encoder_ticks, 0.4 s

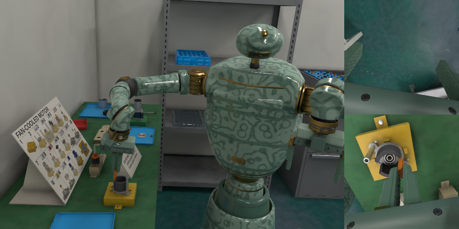R joints 96 51 -86 91 -135 111 -26, 561 -320 121, 3 -9 -100, 51 -85 10, 7. L joints 117 58 -86 108 148 -129 98, 480 287 269, 0 0 -100, 0 100 0, 110. Torso joints 233. Base. Camera 1313 308 672, -83 -45 -33, -50 87 5
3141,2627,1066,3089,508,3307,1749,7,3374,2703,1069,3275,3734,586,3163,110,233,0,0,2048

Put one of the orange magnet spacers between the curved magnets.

3099,2624,1068,3081,503,3263,1769,4,3374,2703,1069,3275,3734,586,3163,110,233,0,0,2048
